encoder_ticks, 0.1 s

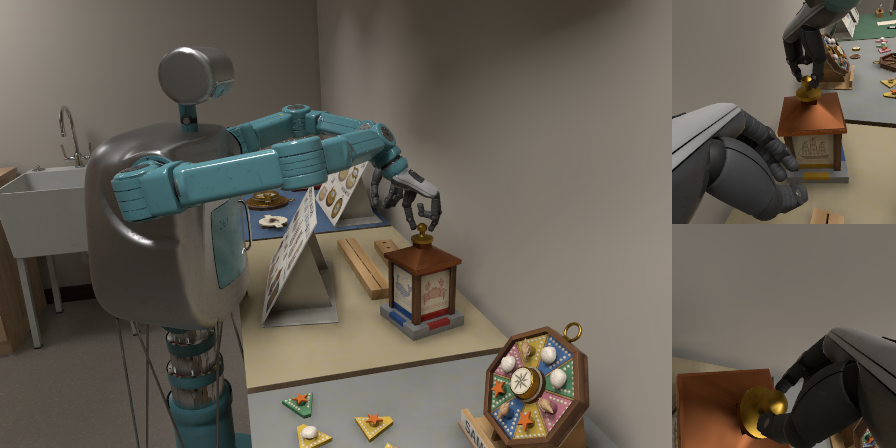R joints 107 -2 -96 68 -116 83 -95, 593 39 250, 0 0 -100, 98 -22 0, 15, tips 16 27 124, 16 68 125, 6 45 69. L joints 115 66 -110 103 124 -45 2, 486 223 252, -25 -43 -87, -87 50 0, 15, tips 15 -32 124, 21 -62 125, 4 -62 125. Torso joints 306. Base. Camera 566 -1136 648, -14 94 -32, 99 14 -4
3264,2029,952,2827,732,2992,968,15,16,27,124,16,68,125,6,45,69,3352,2805,794,3220,3463,1530,2072,15,15,-32,124,21,-62,125,4,-62,125,306,0,0,2048

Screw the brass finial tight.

3264,2029,952,2827,732,2993,968,13,4,29,124,28,66,125,6,45,68,3352,2805,794,3220,3463,1530,2071,15,15,-31,124,21,-62,125,4,-62,125,306,0,0,2048
